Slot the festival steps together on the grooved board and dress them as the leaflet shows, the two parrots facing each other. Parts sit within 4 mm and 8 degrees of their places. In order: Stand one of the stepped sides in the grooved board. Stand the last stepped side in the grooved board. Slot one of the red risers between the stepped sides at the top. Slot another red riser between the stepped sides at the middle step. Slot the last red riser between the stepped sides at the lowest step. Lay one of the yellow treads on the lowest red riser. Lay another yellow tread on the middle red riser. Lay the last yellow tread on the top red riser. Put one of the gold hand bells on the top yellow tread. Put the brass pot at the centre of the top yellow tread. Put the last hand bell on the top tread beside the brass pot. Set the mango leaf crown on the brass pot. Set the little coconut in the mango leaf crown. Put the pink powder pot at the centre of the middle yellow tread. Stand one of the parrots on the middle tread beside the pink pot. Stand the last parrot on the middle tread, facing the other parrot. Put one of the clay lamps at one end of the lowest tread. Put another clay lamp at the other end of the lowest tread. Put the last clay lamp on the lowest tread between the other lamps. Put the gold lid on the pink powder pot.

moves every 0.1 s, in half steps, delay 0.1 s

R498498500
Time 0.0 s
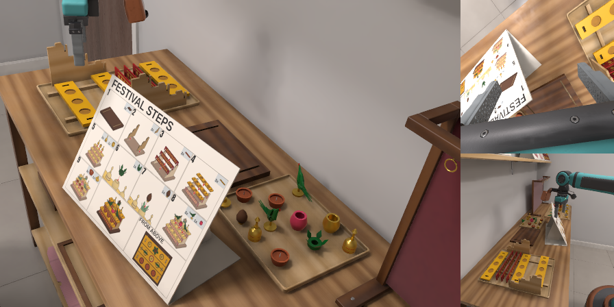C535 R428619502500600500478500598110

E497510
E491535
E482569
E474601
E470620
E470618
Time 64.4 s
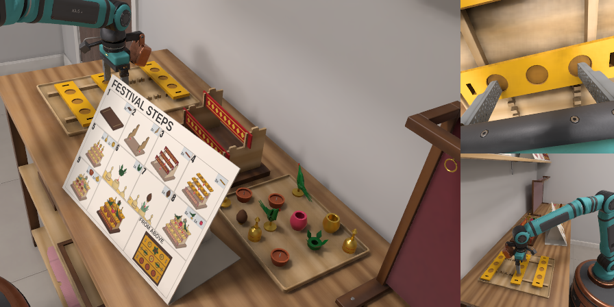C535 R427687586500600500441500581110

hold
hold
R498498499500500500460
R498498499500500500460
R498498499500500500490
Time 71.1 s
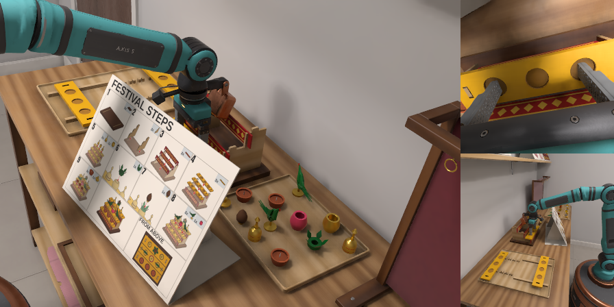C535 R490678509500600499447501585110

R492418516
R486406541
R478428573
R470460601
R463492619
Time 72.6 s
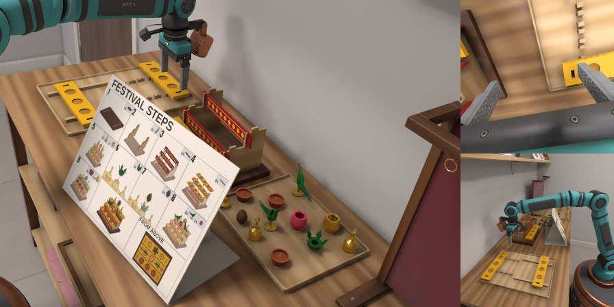C535 R472667572500600500445500584110

R462508624
R462508623
R463508622
R466508617
R467510608
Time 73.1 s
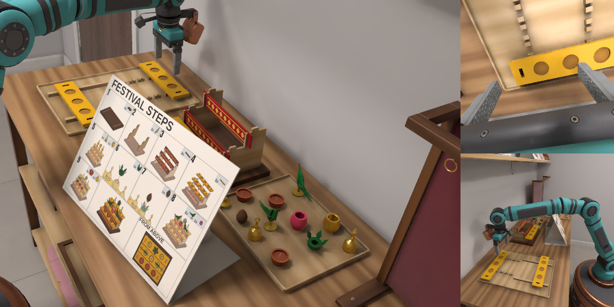C535 R465669600500600500445500583110

R477520578
R483526547
R493522517
R497508505503498499500
hold
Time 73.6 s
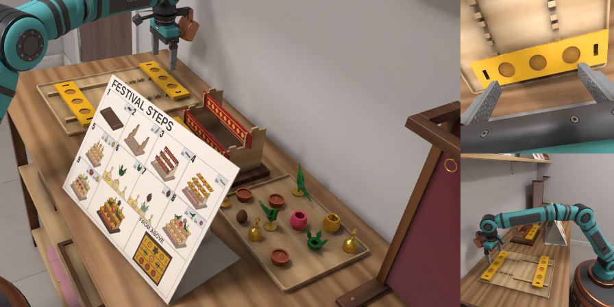C535 R461674613500600500445500583110

hold
R498496496500500500500
R499500497
R499516497
R499538497
R499558497
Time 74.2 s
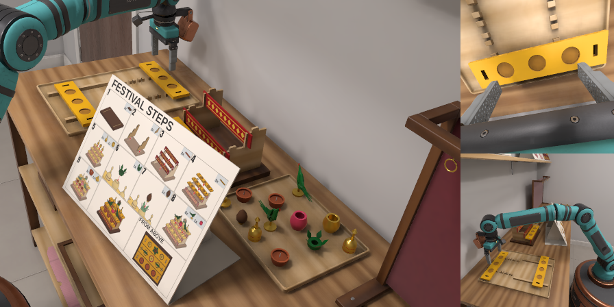C535 R461675614500600500444500583110

R498566499
R498558499
R498544499
R498524496
hold
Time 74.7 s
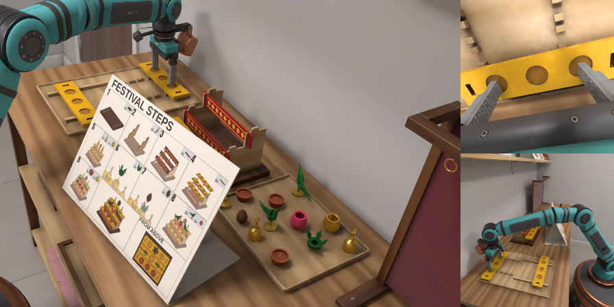C535 R461688614500600500444500583110

hold
hold
R498498499500500500460
R498498499500500500460
R498498499500500500460
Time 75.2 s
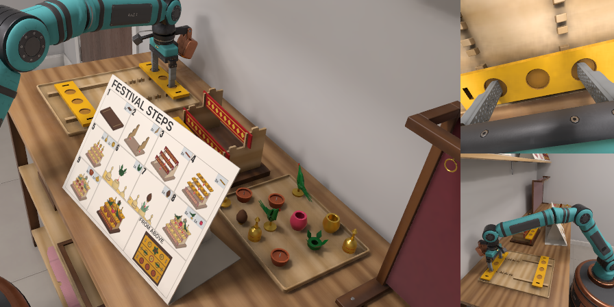C535 R461689613500600500444500583099

R498498499500500500490
R498494499500500500490
R498474499500500500490
R499446497
R502408494
R503384488
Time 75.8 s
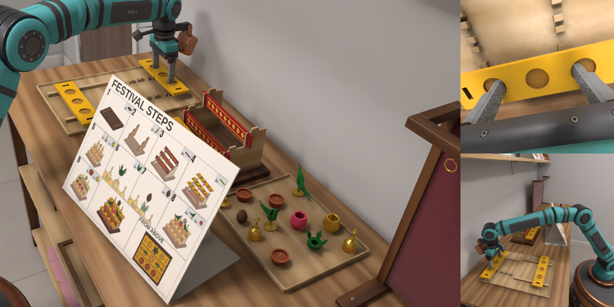C535 R461684614500600500444500583097

R512376472
R519382450
R533404423
R540426402500502500500
R546448389
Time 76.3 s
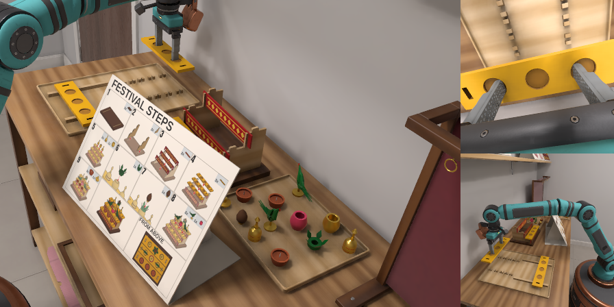C535 R465661604500600500444500583097

R549460384
R550468382
R551468380498502499500
R549468379
R550468380
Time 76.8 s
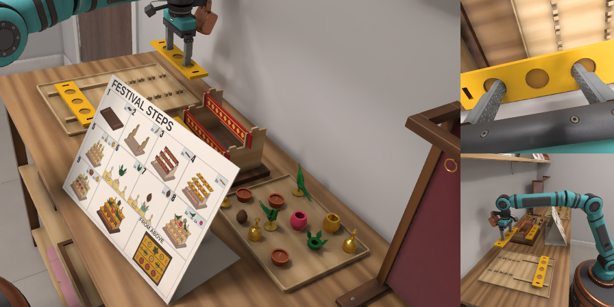C535 R476653579500600500445500584097

R550468380
R552468381
R550468380
R549468381500502500500
R550470380
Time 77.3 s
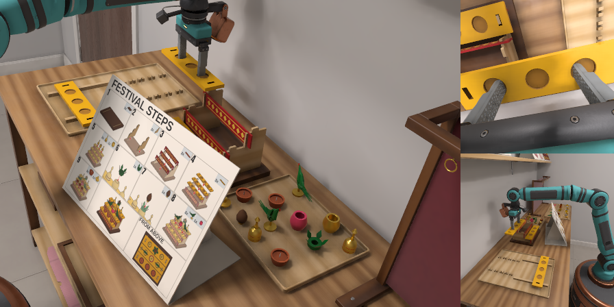C535 R488646551500600500445500584097

R550470380
R550474380498502499500
R549482382
R545514391
R540550407
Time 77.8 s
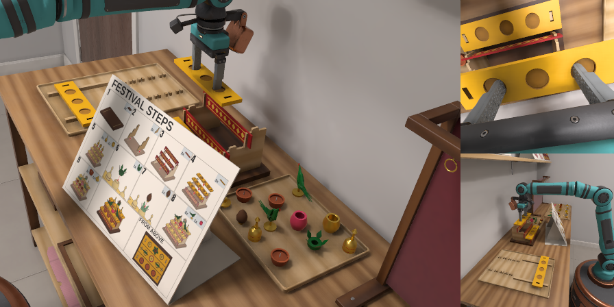C535 R500643525500600500447500585097

R526584436
R513598464
R504586486
R499564494
R498534499
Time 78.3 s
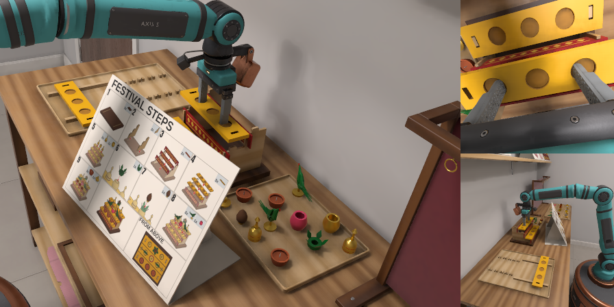C535 R503660517500600500447500585097

hold
hold
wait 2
R498500496
R498506496
R498510496
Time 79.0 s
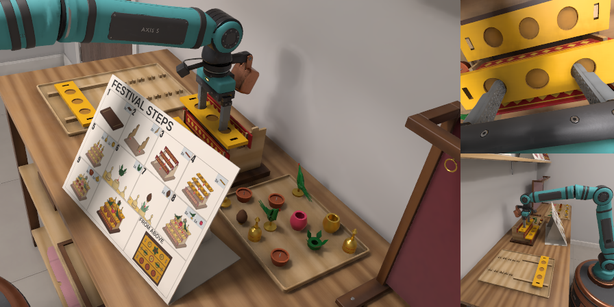C535 R503664517500600500447500585097

R498510499
R498510499
R498510499
R499510497
R499510497
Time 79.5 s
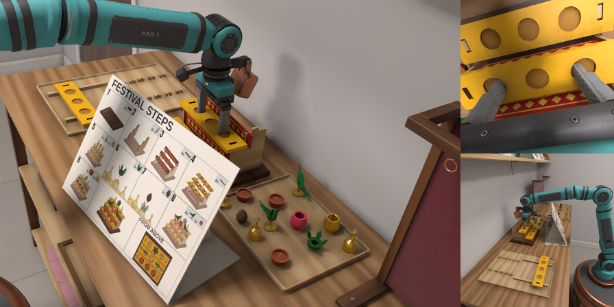C535 R503667517500600500447500585097

R499508497
R498508499
R498504499
hold
R499496497
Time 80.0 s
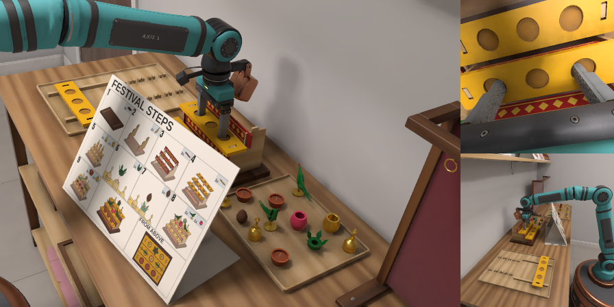C535 R503669517500600500447500585097

hold
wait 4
R498496496500500500513
hold
hold
R498498499
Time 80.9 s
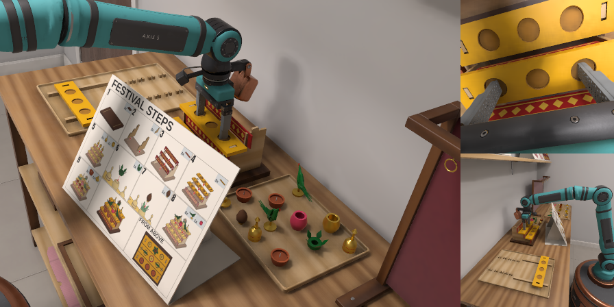C535 R503669517500600500447500585110

R498490499
R494466501
R481446507
R445452524
R408476541
R383498551
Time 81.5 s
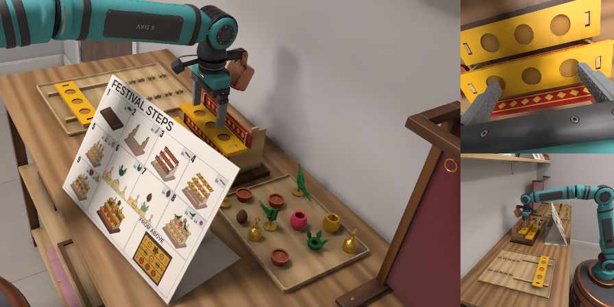C535 R498662519500600500447500585110

R375508556500498500500
R377514557
R377516557
R376516556
R375514555
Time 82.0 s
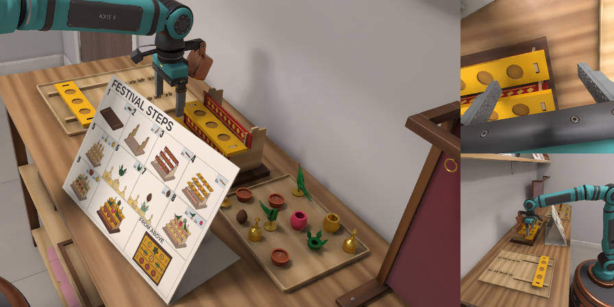C535 R471665532500600499446501584110

R376514556502498501500
R376514556
R376514556
R376514558
R376514558
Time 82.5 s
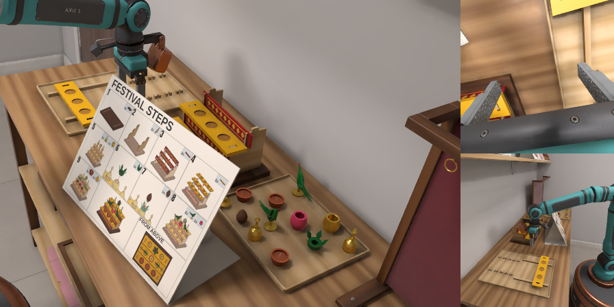C535 R444668545500600499445501584110

R376514558
R376514555502498501500
R377514556
R383514555
R393514549
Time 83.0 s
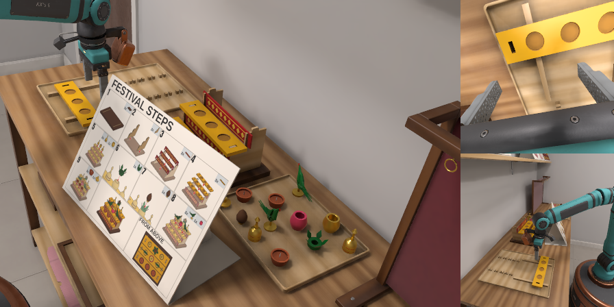C535 R415672559501600500445501583110

R415510537
R442506526
R469500513
hold
hold
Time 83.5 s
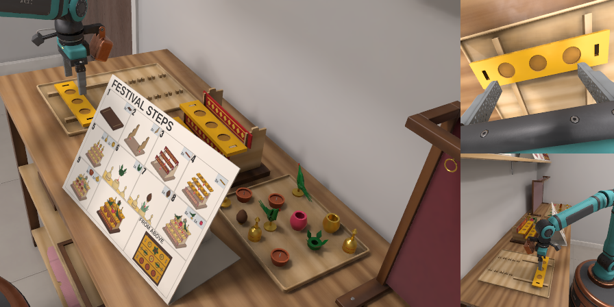C535 R403674565500600500445500583110

hold
hold
R498518499500498500500
R501540498
R501562498
R501566498
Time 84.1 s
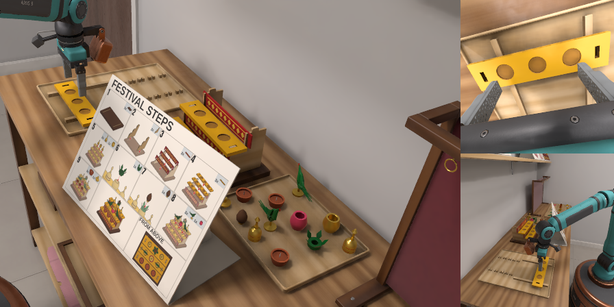C535 R403679565500600500444500583110

R498558499
R498544499
R498522499
hold
hold
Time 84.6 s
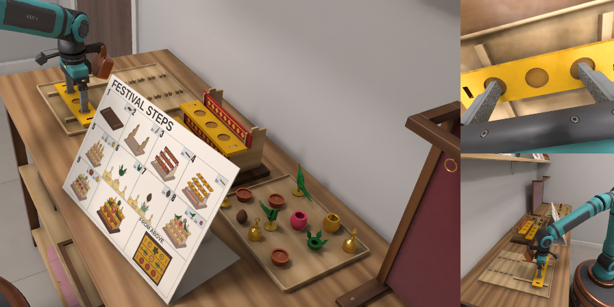C535 R403689565500600500444500583110

R498498499500500500460
R498498499500500500460
R498498499500500500460
R499498497500500500490
R499494497500500500490
R499472497500500500490
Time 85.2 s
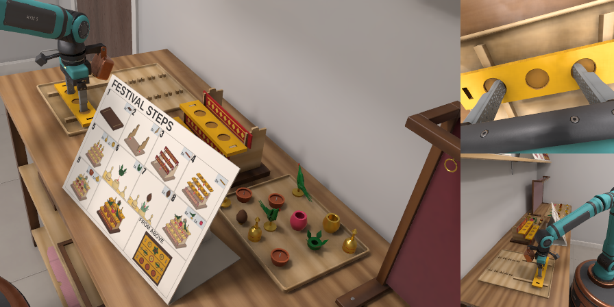C535 R403689565500600500444500583097

R504444498
R525420488
R553414478
R585428468
R606448461
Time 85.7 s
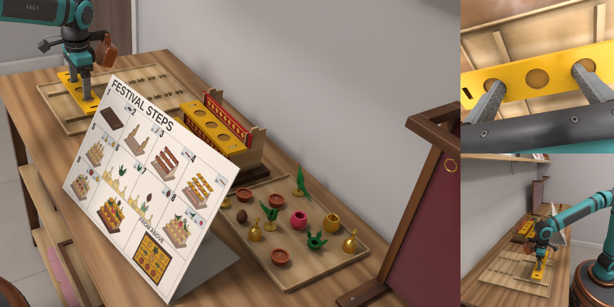C535 R409677563500600500444500583097

R616464458498502499500
R620470455
R620468455499502497500
R619470455
R619468454
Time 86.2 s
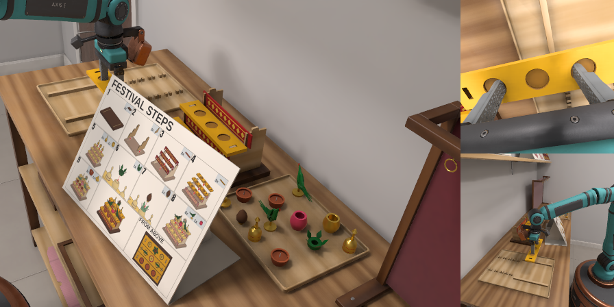C535 R437668553500600500445500583097

R621470455
R621468455
R620470457500502500500
R618470456
R618470456
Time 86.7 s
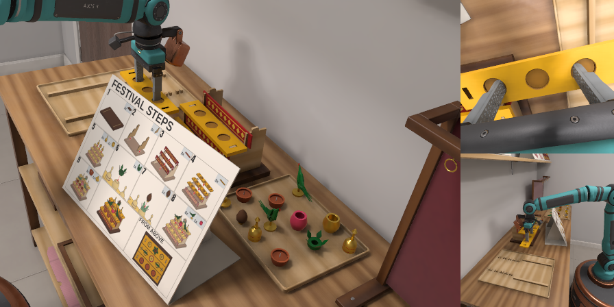C535 R461663544499600500445500584097

R619468456499502497500
R619468456
R619470456
R619468455
R619470455
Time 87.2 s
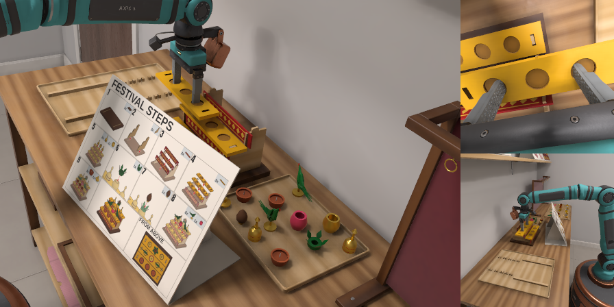C535 R487657535500600500446500584097

R616468456
R612472458500502500500
R603476461
R576494470
R545512481
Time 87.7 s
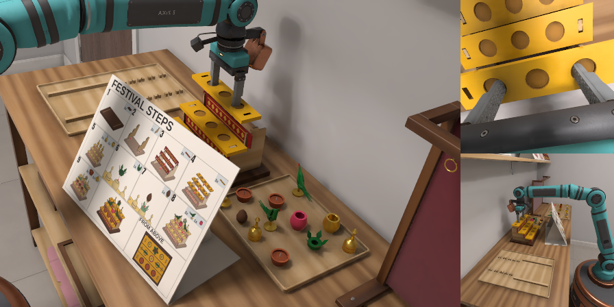C535 R512651527499600500447500585097

R518516490
hold
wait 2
R497496498
R497500498
R497506498501500498500
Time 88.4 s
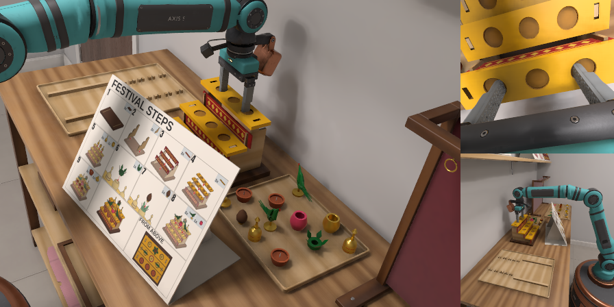C535 R516654525500600500447500585097

R497508498
R498510496
R498508496
R498510496
R498510499
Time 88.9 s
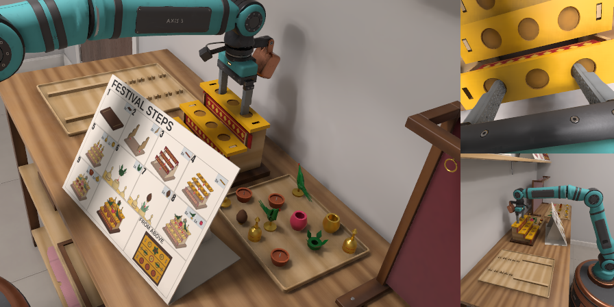C535 R516656525500600500447500585097

R498510499
R498510499
R499508497
R499504497
hold
